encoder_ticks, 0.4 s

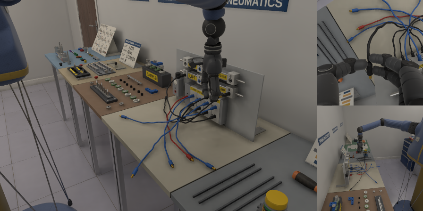R joints 102 69 -114 97 -76 1 61, 704 -602 241, 3 -1 -100, 54 84 1, 6, tips 0 -17 159, 15 7 161, -15 15 161. Torso joints 873. Base. Camera 41 -1212 639, 51 74 -43, 82 -58 -3
3213,2833,756,3156,1180,2063,2740,6,0,-17,159,15,7,161,-15,15,161,873,0,0,2048

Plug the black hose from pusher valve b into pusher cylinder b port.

3268,2762,709,3113,1184,2113,2565,0,0,-13,156,15,2,158,-15,10,159,873,0,0,2048
